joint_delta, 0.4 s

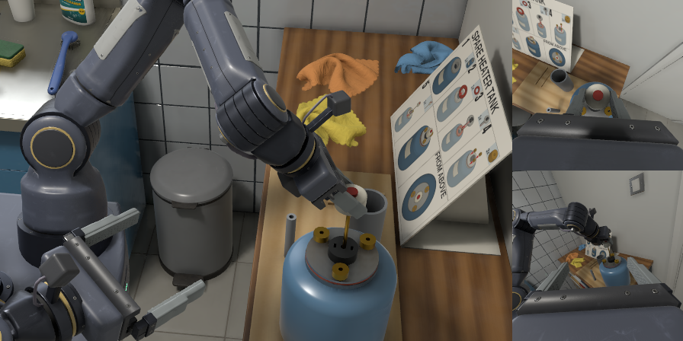R joints 5 -34 -12 143 67 56 81, 299 -138 1173, 63 77 -14, 74 -64 -21, 110. L joints 6 37 58 101 94 -80 93, 525 79 1083, 62 22 -75, 33 -94 0, 43. Torso joints 503. Base. Camera 448 -664 1773, -6 75 -66, 100 10 2

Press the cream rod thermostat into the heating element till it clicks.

R500500500500500500501500 L509547469553436528575490 B500500500
